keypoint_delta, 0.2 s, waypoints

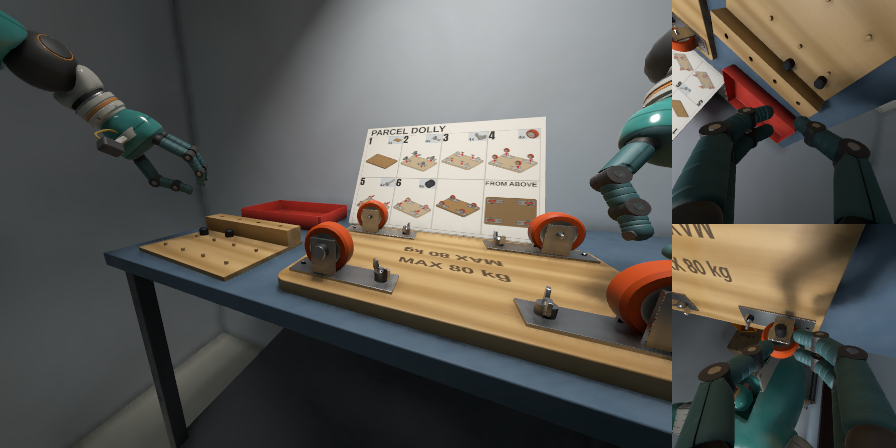R 300 60 194, -45 79 -41, 88 30 -38, 22, tips 0 -20 145, 12 18 147, -12 19 147. L -295 33 468, 51 74 44, -84 54 6, 22, tips 0 20 145, 12 -19 147, -12 -19 146. Base. Camera 157, 0 25 97, 100 0 0

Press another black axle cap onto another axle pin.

R500500500496499501504501498t500500500i500500500m500501500 L495516497512497495508480515t500500500i500500500m500500500 B500500500
